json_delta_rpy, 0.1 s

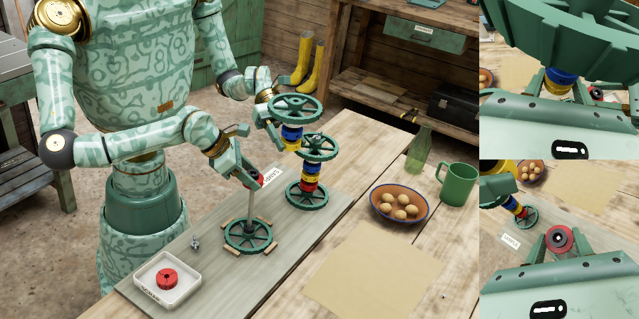R 529 -62 218, 51 48 -72, 69 -73 0, 50. L 558 44 284, 84 -38 -38, -42 -91 -1, 51. Base. Camera 1066 -804 939, -50 64 -59, 76 64 5

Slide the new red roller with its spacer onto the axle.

{"right": {"position": {"x": 0.1, "y": 0.4, "z": -17.9}, "grip": 0.38}, "left": {"grip": 0.37}}
